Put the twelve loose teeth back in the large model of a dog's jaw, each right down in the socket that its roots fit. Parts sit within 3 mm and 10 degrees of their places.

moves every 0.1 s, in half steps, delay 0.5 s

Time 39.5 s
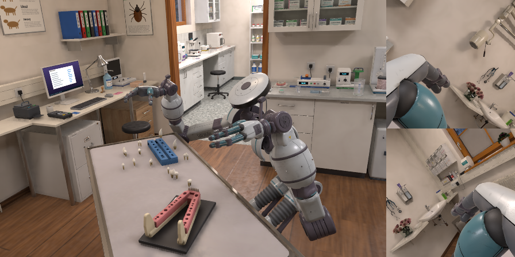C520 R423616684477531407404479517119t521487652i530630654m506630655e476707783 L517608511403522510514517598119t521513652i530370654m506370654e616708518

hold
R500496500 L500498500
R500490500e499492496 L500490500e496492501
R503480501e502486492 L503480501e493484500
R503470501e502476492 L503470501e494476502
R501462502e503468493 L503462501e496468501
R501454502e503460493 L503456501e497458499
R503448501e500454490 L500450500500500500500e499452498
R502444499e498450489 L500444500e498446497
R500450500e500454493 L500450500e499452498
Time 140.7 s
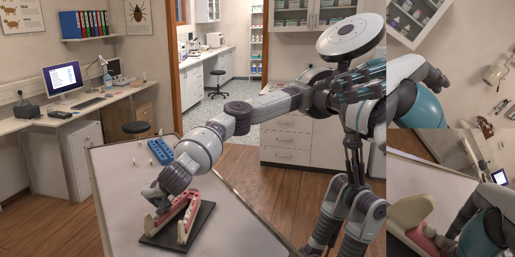C520 R467670499519588544418489557003t522541653i524572655m509556579e542606555 L564541394403522511515517597119t521514652i530370654m506370654e654645407

R501498502497500502500
R500498500t500499500i500501500
Rt500499500
Rt500495500i499505500m500500501
Rt500495500i499507499m500501504
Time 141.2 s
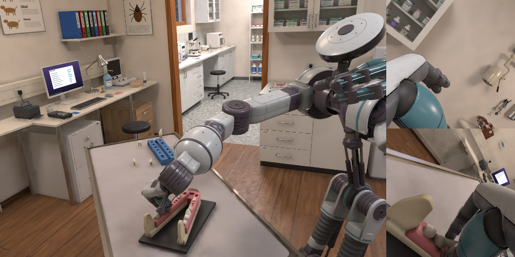C520 R467670499517589542418489557005t522540653i524573655m509556579e540606557 L564541394403522511515517597119t521514652i530370654m506370654e654645407

Rm500498508
R500492500t500499500m500499505
R500480500m500497506
R499462506m500498505
R496452512502500499500
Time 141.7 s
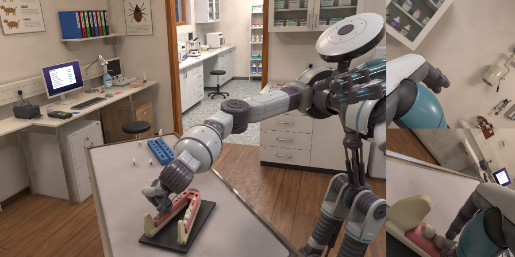C520 R467669499517589541418489557010t522536653i524576655m509556580e539605559 L564541394403522511515517597119t521514652i530370654m506370654e654645407

R493460529m500500503
R492476544502498499500m499501502e473476550
R484492569e464480575
R479496590502498499500m500502501e458484594
R475502609m500501501e456484610
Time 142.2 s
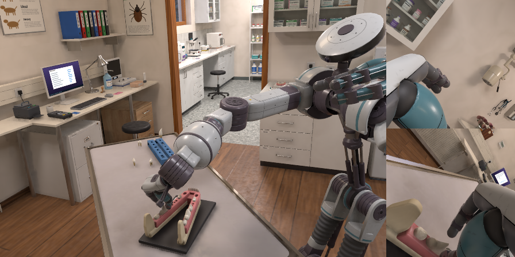C520 R467664500516589542418489557012t522534653i523581654m509552590e538603560 L564541394403522511515517597119t521514652i530370654m506370654e654645407

R474500617501498497500m500501501e464466614
R473496623501498497500e472462616
R475496626503498498500e477474615
R475502626502498499500e484470611
R471500624500498500500e496438600
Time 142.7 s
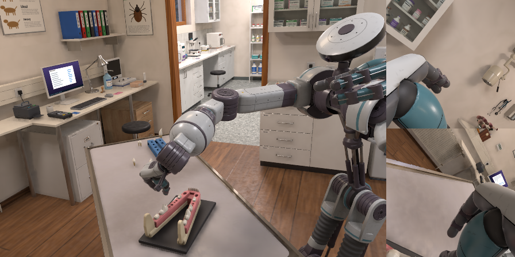C520 R464660516516589544417488555013t522534653i523581654m509554592e531597576 L564541394403522511515517597119t521514652i530370654m506370654e654645407

R471494624e503434597
R475500626500498500500e503464600
R475502626e505486606
R472494626500498500500e511486604
R472500626500496500500e516490601
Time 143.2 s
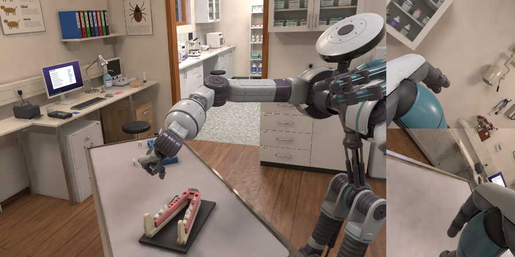C520 R456659553515588545416487552013t522534653i523581654m508554593e524585612 L564541394403521511515517597119t521514652i530370654m506370654e654645407

R472502626e519494599
R474500625500498500500e523494593
R475500623500498500500e524508595
R477502615498496501500
R478512607
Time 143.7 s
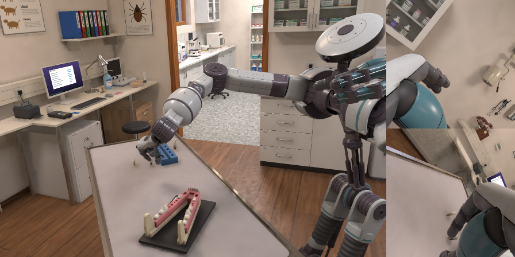C520 R449659583514588546415487551013t522534653i523581654m508554593e525579634 L564541394403521511515517597119t521514652i530370654m506370654e654645407

R481524586
R486538565501498502500e511518534
R491550540e504518517
R493548522e500518507
R497540509e497518499
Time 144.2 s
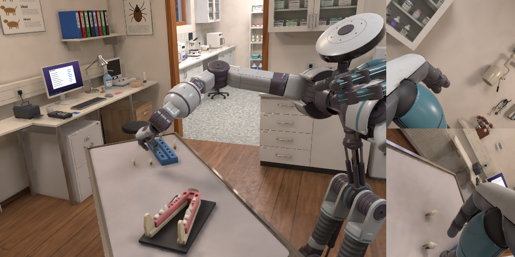C520 R442660617513588545413487548013t522534653i523581654m508554593e532581663 L564541394403521511515517597119t521514652i530370654m506370654e654645407

R499524503
R500508500
hold
hold
hold
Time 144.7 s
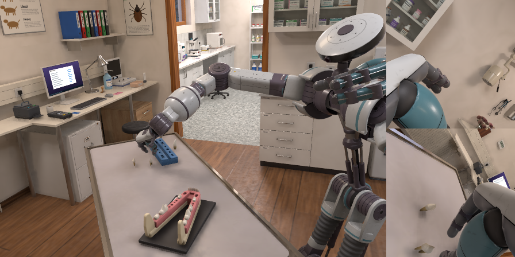C520 R440671628512588546413487547013t522534653i523581654m508554593e534585668 L564541394403522511515517597119t521514652i530370654m506370654e654645407

R500504500
R500508500
R500518500
R500524500
R500530500
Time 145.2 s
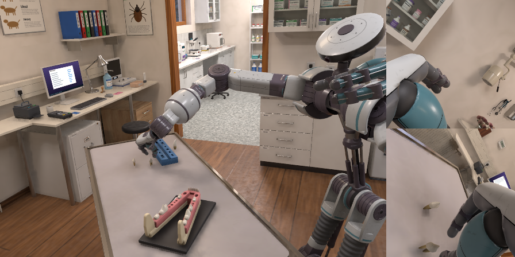C520 R440673628512588546413487547013t522534653i523581654m508554593e534586668 L564541394403522511515517597119t521514652i530370654m506370654e654645407

R500530500t500501500
R500522500t500504500i500497500
R500512500t500504500
Rt500504500i500497500
Rt499504500i500497500
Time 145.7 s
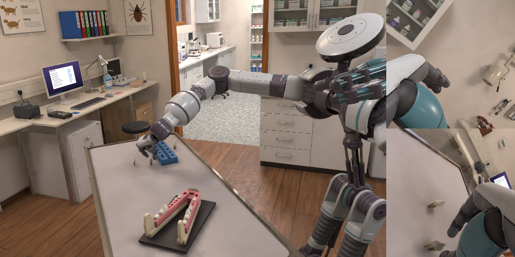C520 R440678628512588546413487547013t522534653i523581654m508554593e533589667 L564541394403522511515517597119t521514652i530370654m506370654e654645407

Ri500497500
Rt500504500i501496500
Rt500504500i500496500
Rt500504500i500496500
Rt500504500i500496500
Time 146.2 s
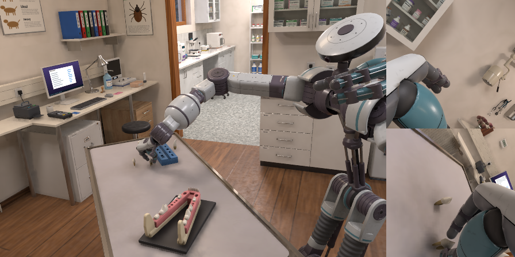C520 R440681628511588546413487547007t522539653i523578655m508554593e533591666 L564541394403522511515517597119t521514652i530370654m506370654e654645407

Rt500501500i500499500
R500498500t501505498i501495498m500500498
R500496500t501509497i501491497m500499496
R500484500
R500474500t501509497i501491497m500500496e504482502
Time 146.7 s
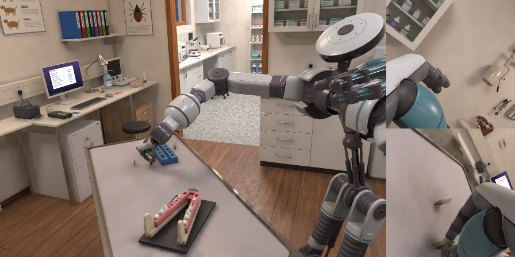C520 R440681628511588546413487547000t521544653i524573655m508554593e533591666 L564541394403522511515517597119t521514652i530370654m506370654e654645407

R500466500m500500496e504476502
R502462499m500500496
R502470499m500500496
R499478498
R498488501m500500496
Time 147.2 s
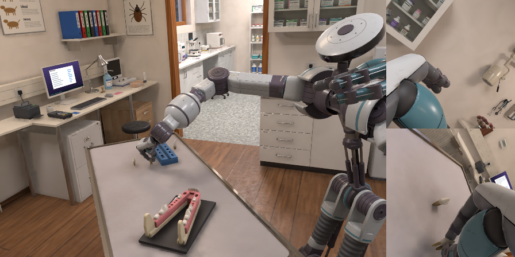C520 R440679628511588546413487547000t521545653i524572655m508554589e533590667 L564541394403522511515517597119t521514652i530370654m506370654e654645407

hold
Rm500500497
Rm500501498
R499498498
R503490493
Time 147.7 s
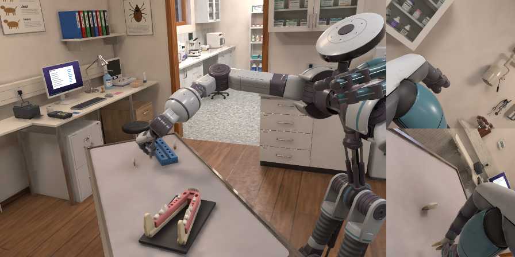C520 R440671628511588546413487547000t521545652i524572654m509554583e534586668 L564541394403522511515517597119t521514652i530370654m506370654e654645407

R505478487
R514458471500498500500
R522444454e499468488
R533446431501498502500e495466475
R539462412501496502500e490476464
R545482396501496502500e483486451
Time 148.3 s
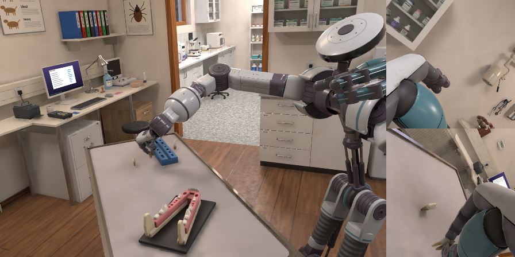C520 R440670627511588546413487547000t521545652i524572654m509555580e534585668 L564541394403522511515517597119t521514652i530370654m506370654e654645407

R550496388503496501500e480490439
R552502385503496501500e478496433
R552498385502496503500e480498429
R555500382501496502500e480500424
R555498382501494502500e482500418
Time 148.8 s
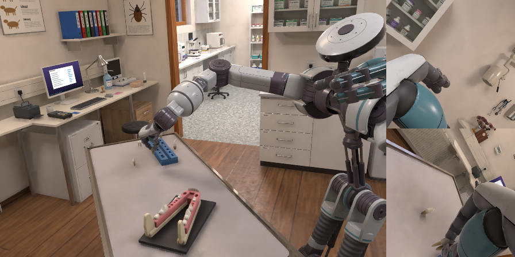C520 R447658613509588546412485545000t521545652i524572654m509555580e533579664 L564541394403522511515517597119t521514652i530370654m506370654e654645407

R555502382503494501500e485500414
R554498383501496502500e492476399
R554504383501496502500e496472391
R552498382501496502500e504460386
R554498383501496502500e507472386
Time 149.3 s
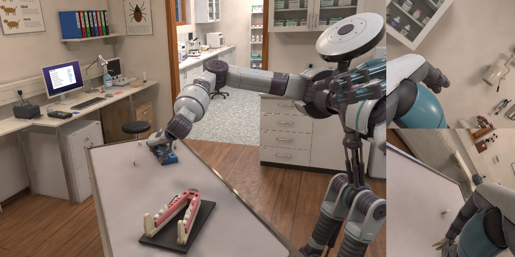C520 R462658580504588548410482541000t521545652i524572654m509555580e527578642 L564541394403522511515517597119t521514652i530370654m506370654e654645407

R555498385501496502500e508492395
R555500385499494503500e510506401
R553500386499494503500e513512402
R549502394501496502500e516514407
R542504406501496502500e517514415
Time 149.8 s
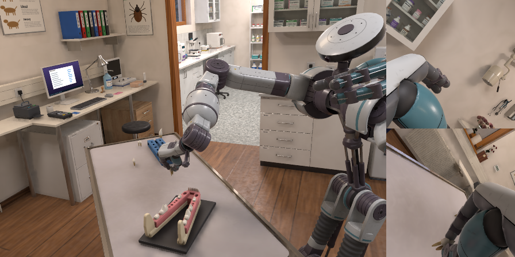C520 R474658552501587549409480537000t521545652i524572654m509555580e526572619 L564541394403522511515517597119t521514652i530370654m506370654e654645407

R535514423e516516431
R528522445501496502500e513522448
R516524467e506528469
R508518483e499526488
Re496520498
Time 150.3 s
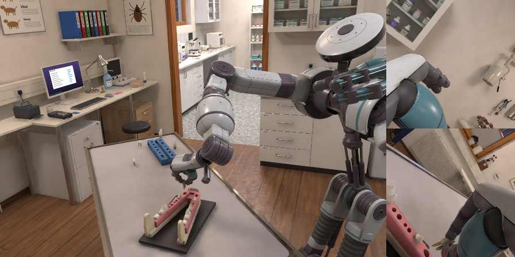C520 R488658522497586550408477533000t521545652i524572654m509555580e529573592 L564541394403522511515517597119t521514652i530370654m506370654e654645407

R502504499
R500498500498500501500
R502502499
hold
hold
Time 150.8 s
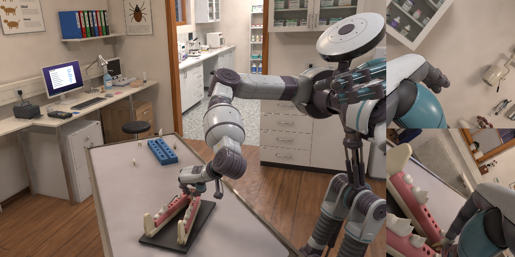C520 R494662509494586551408476530000t521545652i524572654m509555580e531579580 L564541394403522511515517597119t521514652i530370654m506370654e654645407

hold
R500502500
R500504500
R502506499501500502500
R501508497
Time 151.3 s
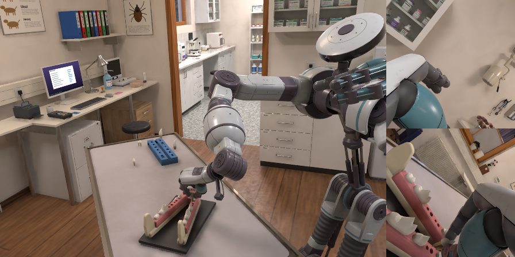C520 R495663509494586550408476530000t521545652i524572654m509555580e531580580 L564541394403522511515517597119t521514652i530370654m506370654e654645407

R501512497
R500514500t502509498i501491497m500501499
R500516500
R500516500e495522503
R500516500
R499518503
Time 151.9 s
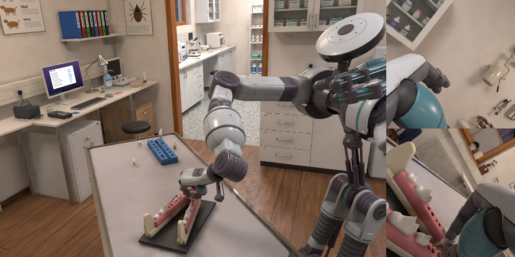C520 R495664508494586551408475530000t521545652i524572654m509555580e531581579 L564541394403522511515517597119t521514652i530370654m506370654e654645407

R498510501
R500508500
R500506500
hold
hold
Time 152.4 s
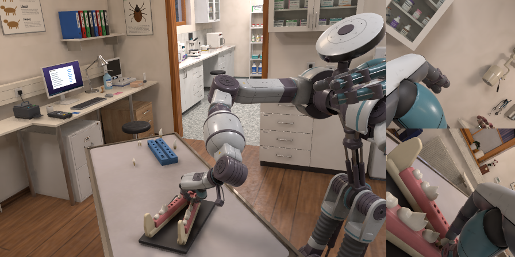C520 R495668508494586551408476530000t522545653i524572654m509556579e530585579 L564541394403522511515517597119t521514652i530370654m506370654e654645407

R500502500
hold
hold
R498500501497500499500t502507498i501493498
R498498501494498502500t500502499i500498499
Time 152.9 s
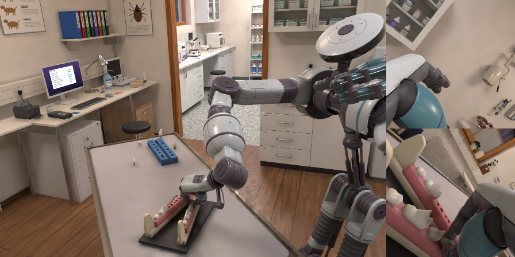C520 R495670508494586551408475530000t521545653i524572654m509556579e530586579 L564541394403522511515517597119t521514652i530370654m506370654e654645407

Rt500499500i500501500
R501498502497498502500
Rt500499500i500501500
Ri500501500
Rt500497500i499503500
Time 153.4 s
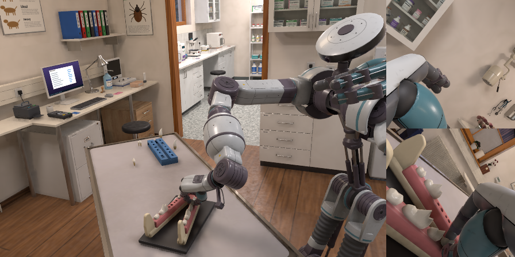C520 R495670508494586550408476530000t521545653i524572654m509556579e530586580 L564541394403522511515517597119t521514652i530370654m506370654e654645407

Rt500496500i499504500
R500498500t501496500m500500502
R500490500t501497500m500498508
R498480501m500499506
R496462505502500499500m500499508e505468504
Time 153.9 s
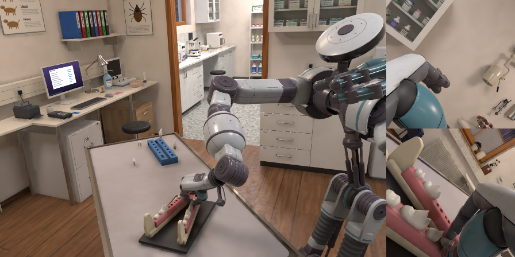C520 R495670508492588547408475530002t521543653i524574655m509556579e530586582 L564541394403522511515517597119t521514652i530370654m506370654e654645407

R494450509m500500506e509438503
R486456522502498499500m500500506e506438515
R477478540501496497500i500501500e494464538
R460488561501494497500m500500502e487478562
R448494579501492497500t500498500i500502500e485480581
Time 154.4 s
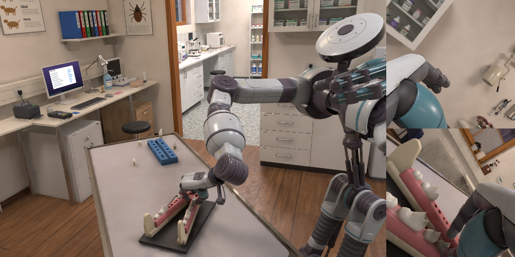C520 R495668508492588547408475530008t522538653i523578655m509554585e530585582 L564541394403522511515517597119t521514652i530370654m506370654e654645407

R441502594502488496500t500497500i500502500m500500501e484482593
R436502604502486496500e486482604
R434498608501486497500e491482608
R434496608501488497500e497484609
R435502607499488496500e500490607
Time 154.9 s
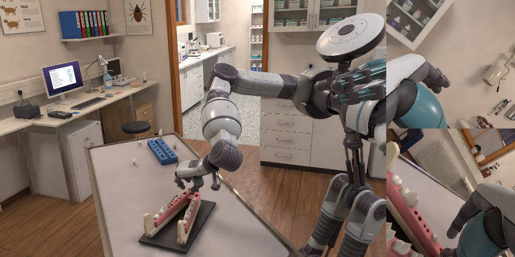C520 R488659519491587548406476526008t522538653i523579655m509554592e529572594 L564541393403521511515517597119t521514652i530370654m506370654e654645407

R432502607499486496500e505492606
R431498608499486498500e510492607
R432498610499486498500e513496605
R435502610499486498500e517502602
R434500608499486498500e517528610
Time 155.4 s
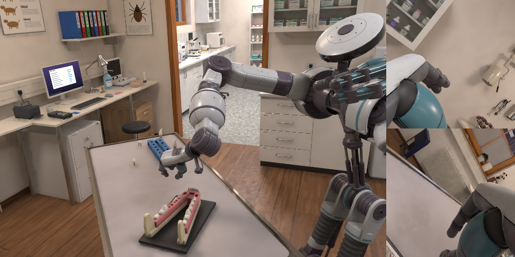C520 R472659544489587549404479515012t521535653i523581655m509554593e527568616 L564541394403521511515517597119t521514652i530370654m506370654e654645407

R434498608499486498500e520534607
R433504611499486496500e523524593
R432500610501486497500e526514584
R432498607499486498500e526526581
R435500607499486498500e528540580
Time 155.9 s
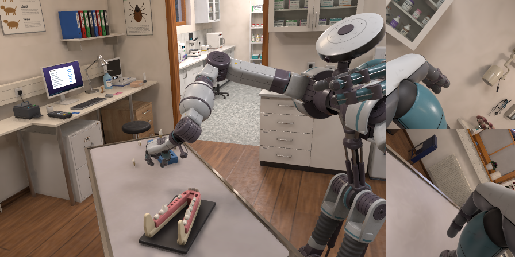C520 R454660572486587547402482503012t521535653i523581655m509554593e529567643 L564541394403522511515517597119t521514652i530370654m506370654e654645407

R434498608499486498500e527534568
R436504602499486498500e523522552
R444514589500488500500e517518539
R454524570500490500500e511520527
R466536553500492500500e503524515
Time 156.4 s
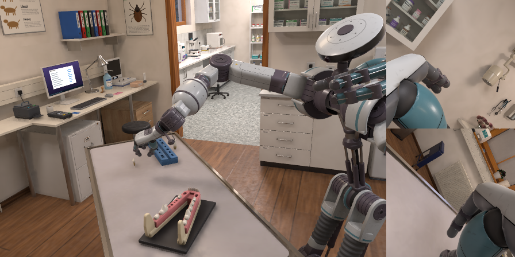C520 R436660601483587545402486491012t521535653i523581655m509554593e536574667 L564541394403522511515517597119t521514652i530370654m506370654e654645407

R478542535e499522506
R489550520
R494538509
R497522502
R500510500
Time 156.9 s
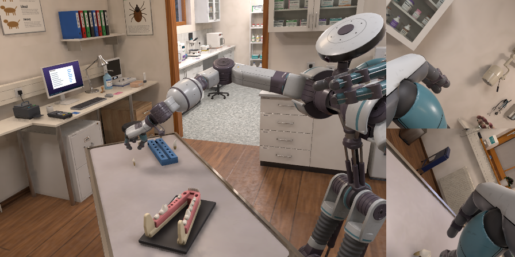C520 R420663627480588543403488479012t521535653i523581655m509554593e541582680 L564541394403522511515517597119t521514652i530370654m506370654e654645407

hold
R502500499
hold
hold
hold
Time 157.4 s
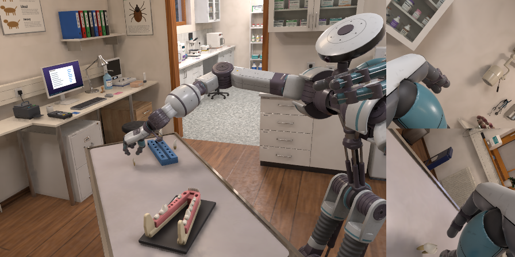C520 R417672630479588543403488478012t521535653i523581655m509554593e540586680 L564541394403522511515517597119t521514652i530370654m506370654e654645407

R500504500
R500508500500498500500
R500518500
R498528501
R500534500
R500532500t500501500i500499500e495510493
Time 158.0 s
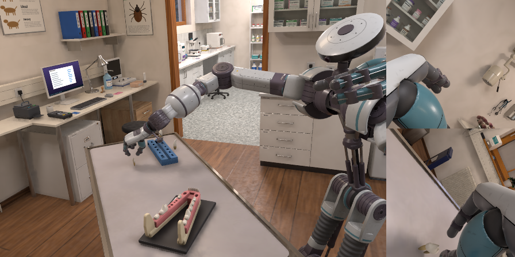C520 R418672630479588543403487478012t521535653i523581655m509554593e540586680 L564541394403522511515517597119t521514652i530370654m506370654e654645407

R500520500t500505500i500496500
R500512500
Ri500496500
Rt500503500i501496500
Rt500503500i501496500
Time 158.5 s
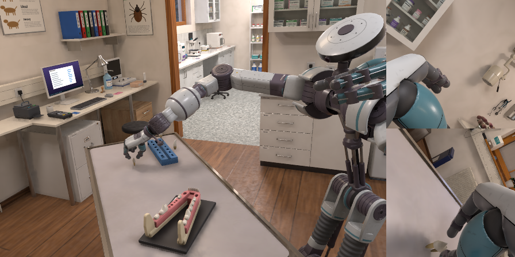C520 R418679630479588543403488477012t521535653i523581655m509554593e539589679 L564541394403522511515517597119t521514652i530370654m506370654e654645407

Rt500503500i501496500
Rt500503500i500496500
Rt500501500i500499500
Rt500504498i500495498m500500498
Rt500508497i501492497m500499496
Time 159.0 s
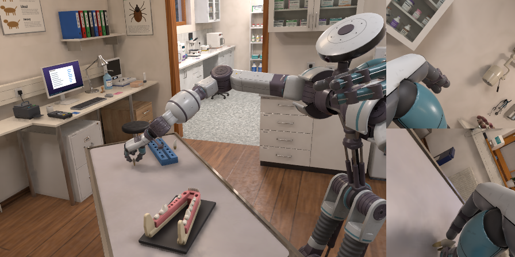C520 R418681630478588543404487477005t522540653i524576655m509554593e539590679 L564541394403522511515517597119t521514652i530370654m506370654e654645407

Rt501509497i502491497
R500494500m500500496
R500484500t501509498m500500496
R500472500m500500496
R500466500i501491497m500500496
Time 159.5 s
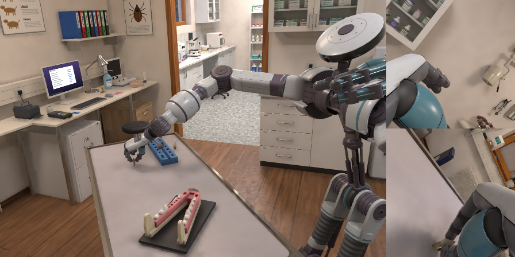C520 R418681630478588543404487477001t522542653i524573655m509554592e539590679 L564541394403522511515517597119t521514652i530370654m506370654e654645407

R500464500
R500468500m500500496e504482502
R500478500e503484501
R499488498m500501497
hold
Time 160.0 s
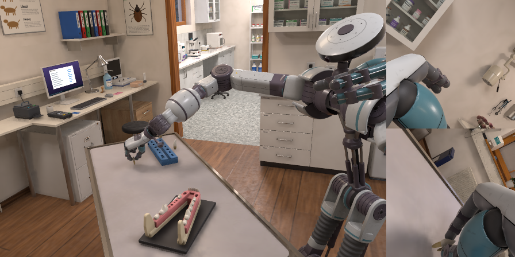C520 R418678630478588543404487477000t521543653i525572655m509554586e539589679 L564541394403522511515517597119t521514652i530370654m506370654e654645407

hold
Rm500501499
R503498501
R503490498500498500500
R504478492500496500500
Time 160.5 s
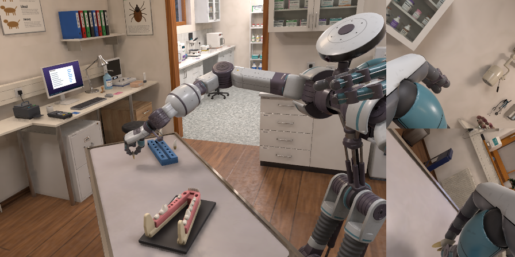C520 R418671630478588543404487477000t521543653i525572655m509554581e540585680 L564541394403522511515517597119t521514652i530370654m506370654e654645407

R509456482500490500500
R516442470500484500500
R524446454498476501500e518468519
R529462444498470501500
R534482436500464500500
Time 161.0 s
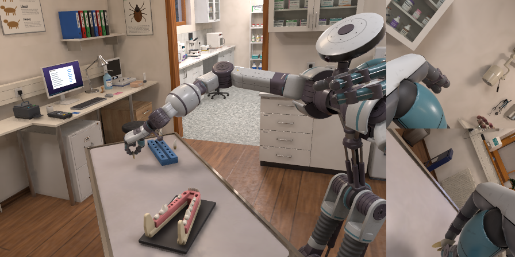C520 R418670630478588543404487476000t521543653i525572655m509556579e541585681 L564541394403522511515517597119t521514652i530370654m506370654e654645407

R536496429499460498500
R537500426499458498500e508496512
R537500426498458501500e507490507
R537500424498458501500t502509497
R539500425497458499500
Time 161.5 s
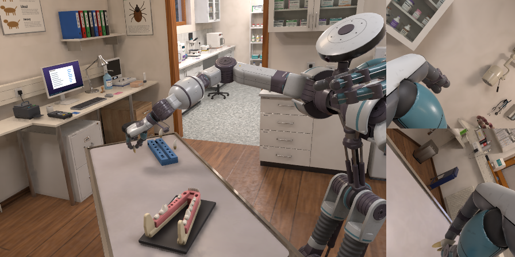C520 R422658621470588538409486460000t521543653i525572655m509556579e544579685 L564541394403521511515517597119t521514652i530370654m506370654e654645407

R539502425497458499500
R537502426497458499500
R536502425497458499500e492498488
R536502425499458498500e489508488
R536502425499458498500e488514486
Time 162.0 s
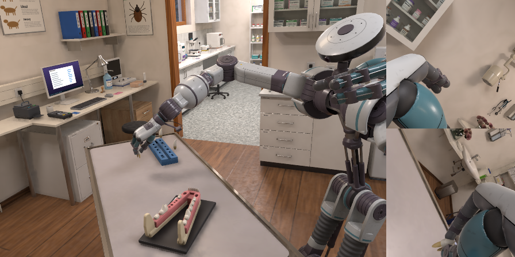C520 R433657598457587523433486427000t522544653i525572655m509556579e546577687 L564541394403521511515517597119t521514652i530370654m506370654e654645407

R536498425497456499500
R536498425497456499500
R536504425497458499500
R536504425496458498500
R534504426496458498500e477568477
